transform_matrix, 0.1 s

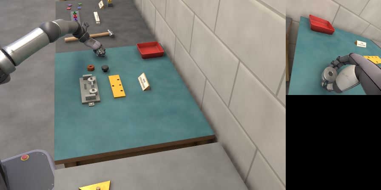R 602 124 16, 30 19 -93, 52 -85 0, 32, tips 13 16 105, 21 59 106, 5 61 105, -9 34 55. Base. Camera 137 -1276 830, 37 70 -60, 89 -46 1
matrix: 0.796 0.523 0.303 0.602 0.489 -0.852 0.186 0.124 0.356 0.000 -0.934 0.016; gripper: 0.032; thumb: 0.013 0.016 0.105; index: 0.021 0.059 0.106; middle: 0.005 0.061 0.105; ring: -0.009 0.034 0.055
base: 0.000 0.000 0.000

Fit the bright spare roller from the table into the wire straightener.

gripper: 0.015; thumb: 0.014 0.029 0.103; index: 0.020 0.054 0.105; middle: 0.005 0.054 0.104; ring: -0.009 0.034 0.052
